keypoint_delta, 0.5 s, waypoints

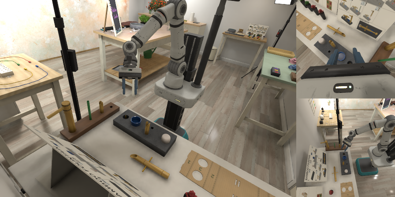R -48 416 650, 9 73 -68, -99 -1 -13, 46. Base. Camera 647, 6 56 82, 99 -10 0

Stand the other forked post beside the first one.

R386490555510499505511500498
